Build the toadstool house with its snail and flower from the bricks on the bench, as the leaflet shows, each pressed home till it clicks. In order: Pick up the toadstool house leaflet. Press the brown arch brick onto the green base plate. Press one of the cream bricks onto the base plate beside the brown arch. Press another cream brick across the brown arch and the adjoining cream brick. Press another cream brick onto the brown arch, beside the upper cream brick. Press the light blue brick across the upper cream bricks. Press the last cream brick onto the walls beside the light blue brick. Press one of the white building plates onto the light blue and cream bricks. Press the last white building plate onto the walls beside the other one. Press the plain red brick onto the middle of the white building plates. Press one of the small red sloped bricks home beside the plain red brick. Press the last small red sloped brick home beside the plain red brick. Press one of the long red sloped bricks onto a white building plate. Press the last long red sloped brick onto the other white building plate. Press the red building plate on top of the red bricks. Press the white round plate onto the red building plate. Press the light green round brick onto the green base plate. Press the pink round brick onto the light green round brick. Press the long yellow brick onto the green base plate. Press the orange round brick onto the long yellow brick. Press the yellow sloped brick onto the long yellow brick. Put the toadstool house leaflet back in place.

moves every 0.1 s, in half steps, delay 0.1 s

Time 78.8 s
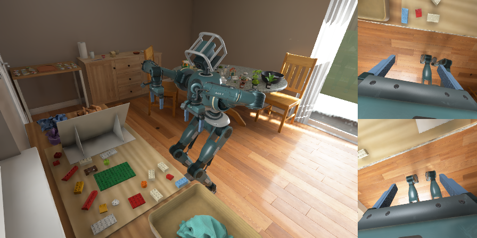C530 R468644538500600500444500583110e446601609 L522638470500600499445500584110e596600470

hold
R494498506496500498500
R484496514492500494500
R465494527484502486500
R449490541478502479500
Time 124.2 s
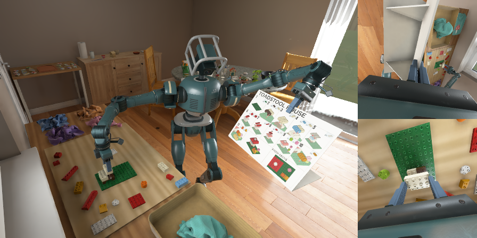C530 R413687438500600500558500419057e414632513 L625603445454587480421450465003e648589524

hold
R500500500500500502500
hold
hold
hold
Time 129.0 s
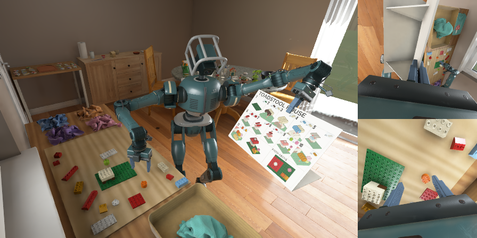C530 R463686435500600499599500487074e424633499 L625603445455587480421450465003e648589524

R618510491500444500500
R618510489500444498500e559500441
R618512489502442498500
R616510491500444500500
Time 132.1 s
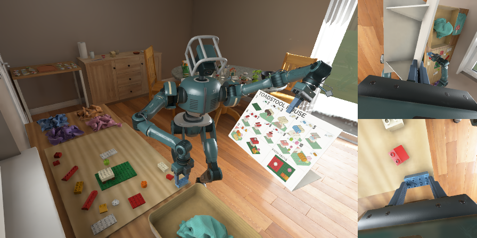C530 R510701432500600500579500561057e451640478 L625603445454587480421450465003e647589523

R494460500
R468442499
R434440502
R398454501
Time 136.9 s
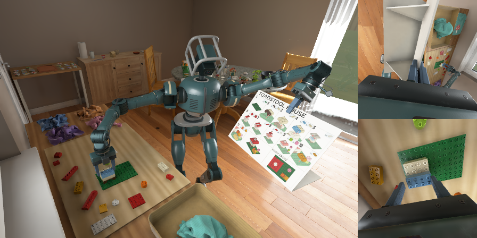C530 R413690433499600499581501559067e417633509 L625603445455587480421450465003e648589524

hold
hold
R500482500
R506462502500502500500
R528450509500516500500
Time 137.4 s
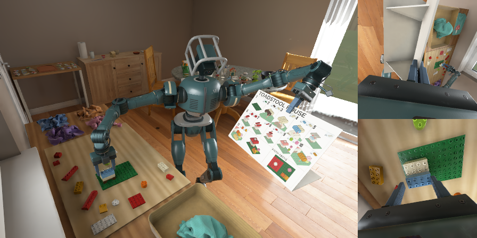C530 R413689433499600499581501559067e417633509 L625603445455587480421450465003e648589524

R552452517500532500506
R577474528500546498500
R591498534500556498500e488494520
R599514536502560500500e492496514
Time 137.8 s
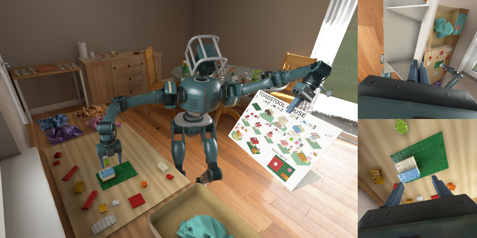C530 R423680436499600499591501541073e415631512 L625603445454587480421450465003e648589524

R601518536500562500500
R603520537500562498500
R601518536500562498500
R601518534500562498500
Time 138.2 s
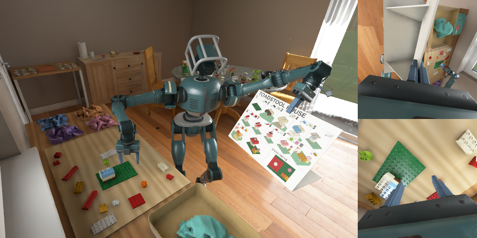C530 R444683444499600499600501498073e414631514 L626603445454587480421450465003e648589524

R601520534500562498500
R601520536502562498500
R599520536502560498500
R589522532500554500500e523506465
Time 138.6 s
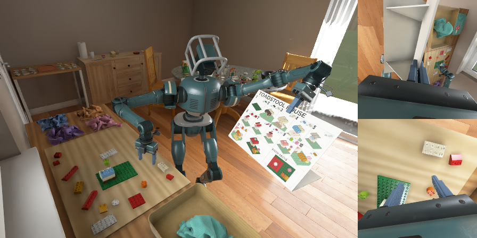C530 R466687452500600499589500455073e416633510 L625603445455587480421450465003e648589524

R577524526500548500500e521502467
R556524519500536498500
R534524513500522498500
R516520506500510500500
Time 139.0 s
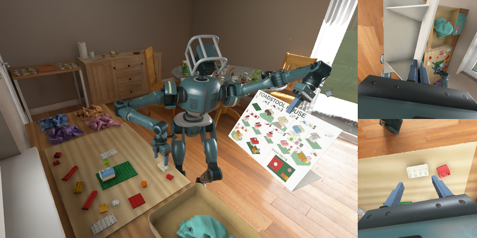C530 R482692458500600500569500428073e421634503 L626603445454587480421450465003e648589524

R506514502
R502508500
R500504500
hold
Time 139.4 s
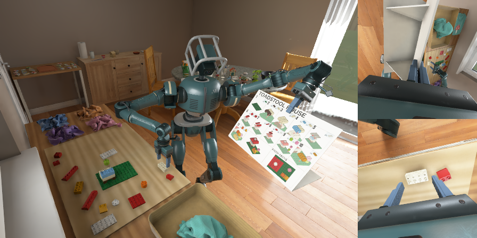C530 R484695459500600500566500425073e422635501 L625603445454587480421450465003e648589524

hold
hold
R498512500
R498522502
R498524502
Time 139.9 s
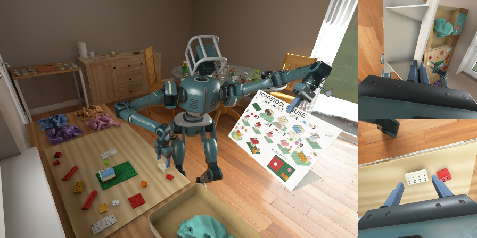C530 R484696459500600500566500425073e422636502 L625603445454587480421450465003e648589524

R498520500500498500493
R500514500
R500508500500500500500
R500504500
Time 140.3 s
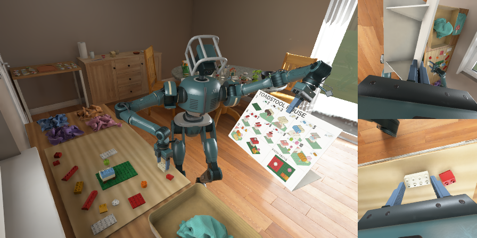C530 R484700459500600500567500425066e422637502 L625603445454587480421450465003e648589524

hold
hold
R500500500500500500480
hold
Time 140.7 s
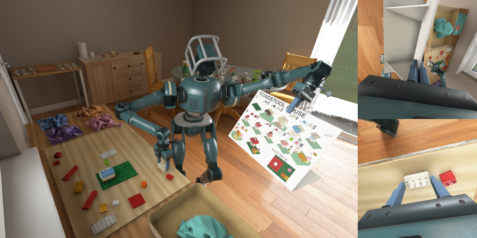C530 R484701459500600500566500425066e422637502 L625603445454587480421450465003e648589524

hold
hold
hold
hold
R500480500
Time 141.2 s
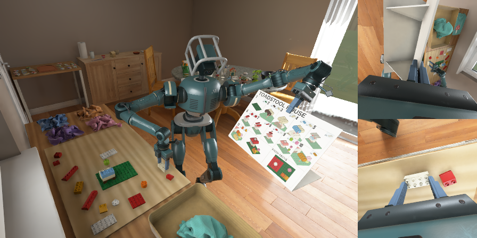C530 R484701459500600500566500425057e422637502 L625603445454587480421450465003e648589524

R496460500500498500500
R474442495500486500500
R448436489500472500500
R420448480500456500500
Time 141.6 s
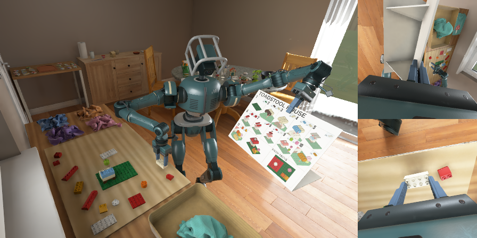C530 R480692458500600500571500430057e421635503 L626603445454587480421450465003e648589524

R403464476500446500500
R395476473500440500500
R391482473500438500500
R391484473500438500500
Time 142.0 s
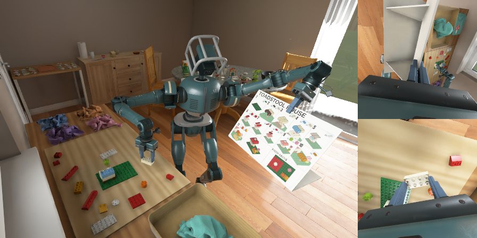C530 R460685453500600500593500463057e415632512 L625603445454587480421450465003e648589524

R393484473500438500500
R395484473500438500500
R393484473500438502500
R393486473500438502500
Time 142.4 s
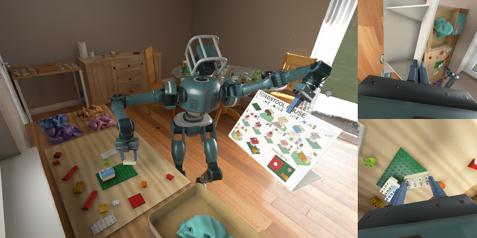C530 R437681447501600500600499506057e412631518 L625603445454587480421450465003e648589524

R395486473498440500500e500492496
R405490478498446500500e502492490
R418496480500452502500e504496486
R440506485500462502500e506502484
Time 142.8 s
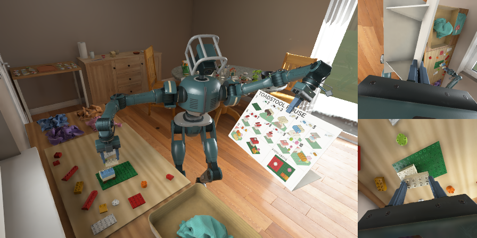C530 R416679442501600500589499545057e412630517 L625603445455587480421450465003e648589524

R460512489500476500500e504502488
R480514494498488500500
R494510498
R500508500
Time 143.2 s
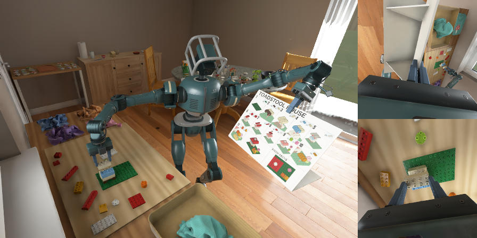C530 R408681439500600500581500559057e414630515 L625603445454587480421450465003e648589524

R500504500
hold
R500502500
hold
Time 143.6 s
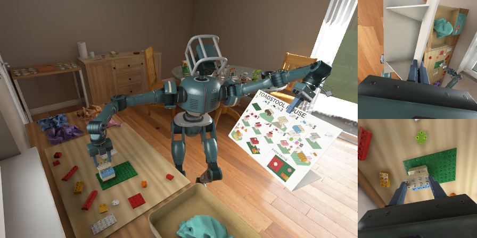C530 R408682439500600499581500558057e414631515 L625603445454587480421450465003e648589524

hold
hold
R502510504
R504520508500498502500
R502524508
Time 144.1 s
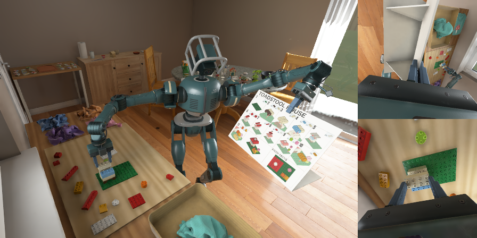C530 R409684440500600500581500559057e413631516 L625603445454587480421450465003e648589524

R500520502
R500516498
R502514496
R502512496
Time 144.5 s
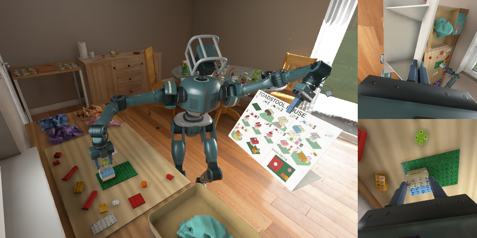C530 R409688440500600500581501559057e413632516 L625603445454587480421450465003e648589524

R502512498
hold
R500504502
hold
R498508500
R498520500
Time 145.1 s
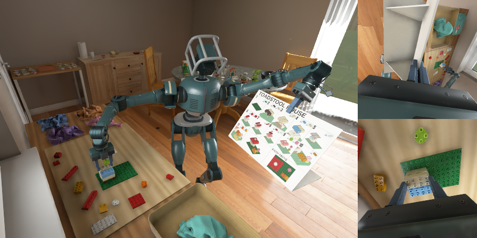C530 R409689440500600499581501559057e413632516 L625603445454587480421450465003e648589524

R500532500
R500538500
R500538502
hold
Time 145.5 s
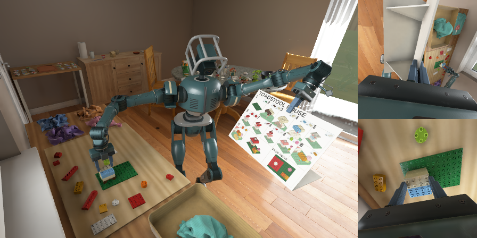C530 R409690440500600499581501559057e413632516 L626603446454587479421450465003e648589524

R500538502
hold
hold
R500518502
R500502502502500500510
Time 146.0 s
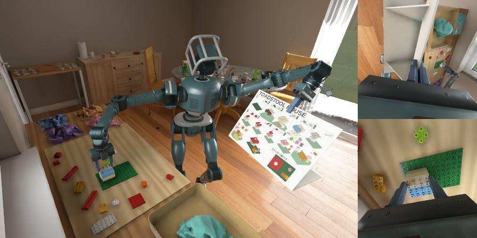C530 R409690440500600498581501559057e413633516 L626603446454586479421450465003e648589524

R500498502
hold
hold
hold
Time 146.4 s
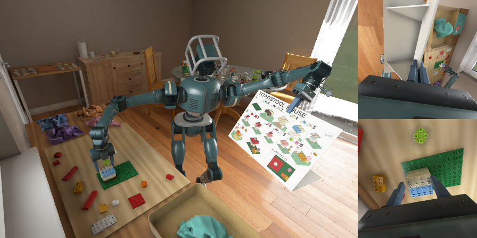C530 R409690440500600499581501559067e413632516 L625603445454587480421450465003e648589524

hold
R500482500
R498464504
R491456532500496500500
R480464568500494500538
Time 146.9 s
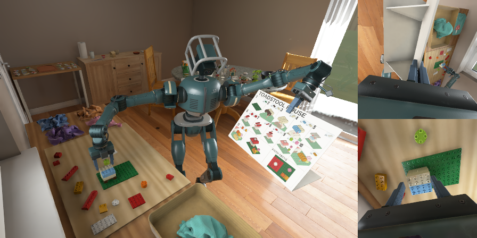C530 R409686440500600499581501559067e413632516 L625603445454587480421450465003e648589524

R472488601500492500500
R467516619502490500500
R467534625502490498500
R467538623502490498500e489490616
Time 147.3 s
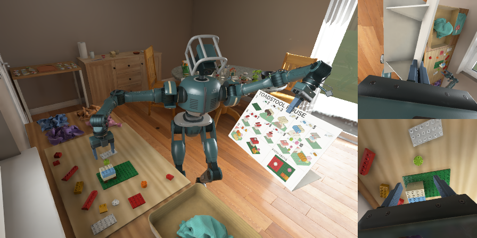C530 R404683459499600499577501564085e407629535 L625603445454587480421450465003e648589524

R469538609500492500500e499494604
R476540593500492500500e504496582
R482536568
R489530540
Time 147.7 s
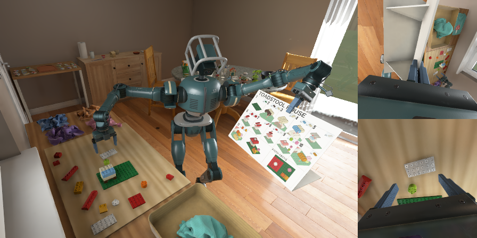C530 R398692483500600500573501569105e407628557 L625603445454587480421450465003e648589524

R494522520500498500500
R498514506
R498508502
hold
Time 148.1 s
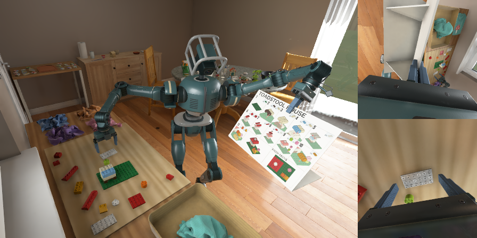C530 R396696488500600499572501570105e407627562 L625603445455587480421450465003e648589524

R500502500
hold
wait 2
R498512496
R498526496500498500500
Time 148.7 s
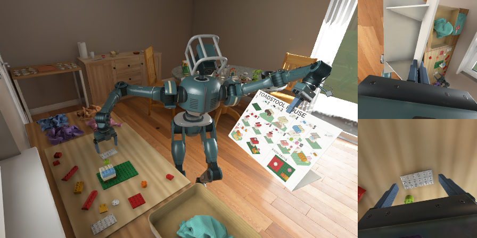C530 R396697488500600500572501570105e407627561 L625603445454587480421450465003e648589524

R500532496
R500528498500500500493
R500520500
R500512502
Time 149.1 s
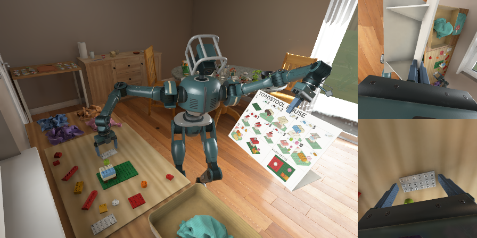C530 R396703487500600500571500570099e407627559 L625603445454587480421450465003e648589524

hold
hold
R500500500500500500480
hold
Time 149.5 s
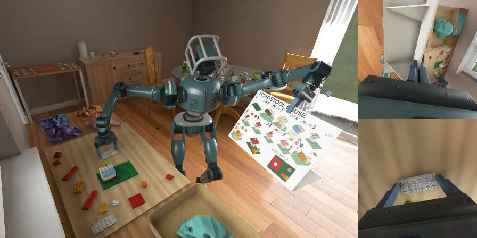C530 R396704488500600500571500570098e407627559 L625603445454587480421450465003e648589524

hold
hold
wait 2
R500482500
R500462496500502500500
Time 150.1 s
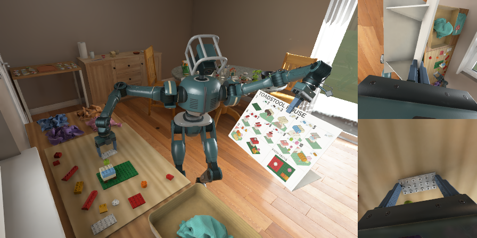C530 R396704488500600500571500570089e407627559 L625603445454587480421450465003e648589524

R504442482500516500500e500504498
R509436464500534498500e497510476
R513448444500552498500
R516464430500564500500
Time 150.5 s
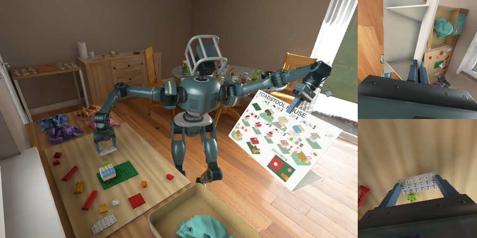C530 R397694484500600500579500561089e407628558 L626603445454587480421450465003e648589524

R518478426502568500500
R518482424500570500500
R518484426500570502500
R518484426500570502500
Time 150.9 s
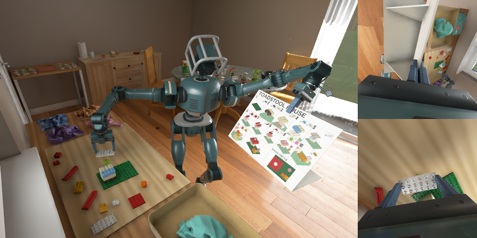C530 R401687467500600500599500510089e407629540 L625603445455587480421450465003e648589524

R516484426500570500500
R516484424498572500500
R518484424498570500500
R518486426500568500500
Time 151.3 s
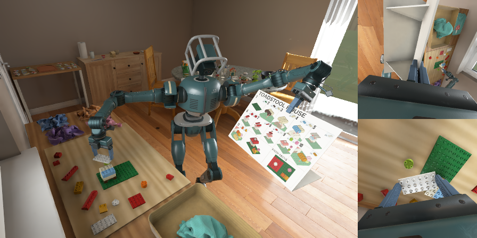C530 R404684453500600500594500466089e409630528 L625603445455587480421450465003e648589524

R516490432500564502500
R513498442500556502500e525496443
R509506458500540500500
R505512472500526500500
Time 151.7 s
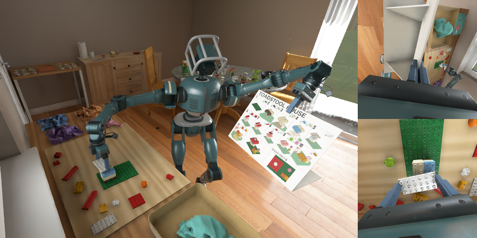C530 R407682439500600500569500427089e414631514 L625603445454587480421450465003e648589524

R502514488500514500500
R500512496
R500508500
hold
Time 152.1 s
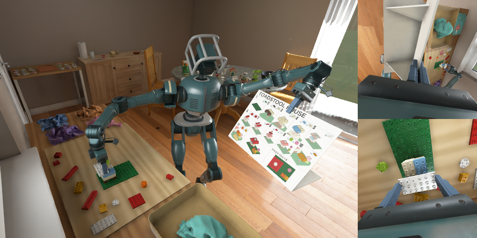C530 R408685435500600500559500419089e416631510 L625603445454587480421450465003e648588524

hold
hold
hold
R502506502500500502500
R506512504
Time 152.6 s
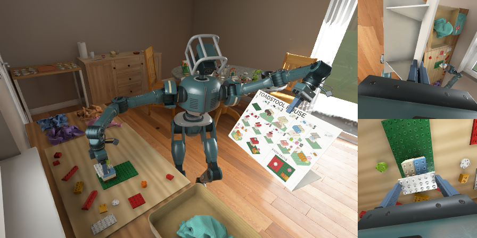C530 R408685435500600500559500419089e416631510 L625603445454587480421450465003e648588524

R504512502498502502500
R500510500
R500506500500500500500
R502504500
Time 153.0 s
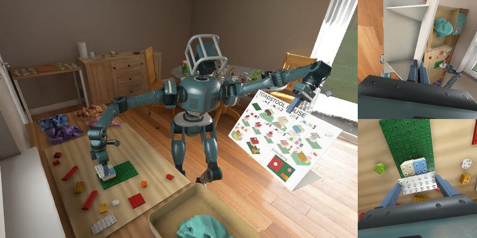C530 R409687435499600499559500419089e416632511 L625603445454587480421450465003e648588524

R502504502
R500506504
R500518502
R500530500
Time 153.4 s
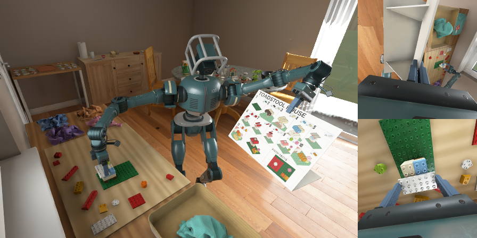C530 R409687435499600499559500419089e416632511 L626603445454587480421450465003e648588524

R500538500
R500538500
hold
R500536500
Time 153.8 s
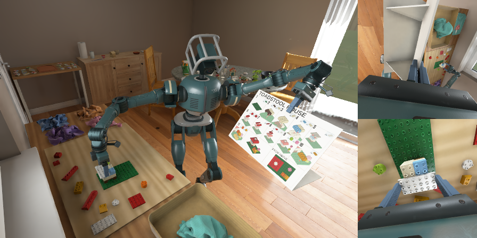C530 R409688435499600499559500419089e416632510 L626603446454586479421450465003e648588524

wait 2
R500518500
R500502500502500500510
R500498500
hold
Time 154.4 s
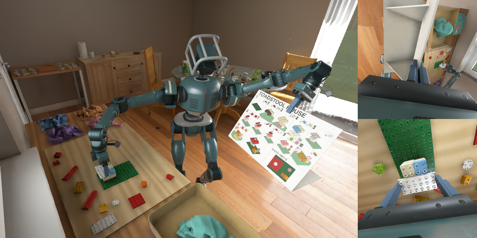C530 R409688435499600499559500419091e416632511 L625603445454587480421450465003e648589524

hold
hold
hold
R500482502
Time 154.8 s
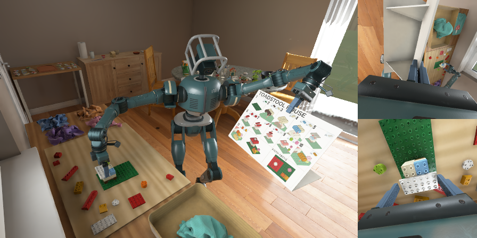C530 R409688435498600500559501419099e416632511 L625603445455587480421450465003e648588524

R500460502
R500432500
R500418500500500498507
R500430500
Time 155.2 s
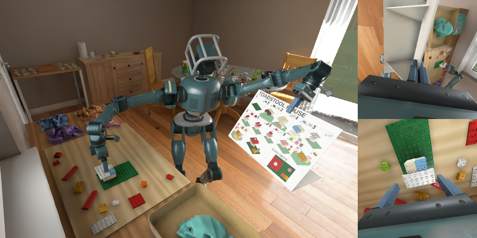C530 R409678435499600499559500419099e416631511 L625603445455587480421450465003e648588524

R500456500
R500480500
hold
hold
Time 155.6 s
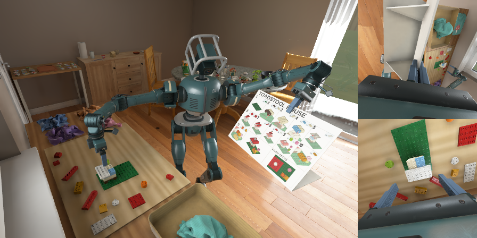C530 R409669435499600499559500419106e417628509 L625603445454587480421450465003e648588524

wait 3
B502498504
B507494517
B515488535
B523483551
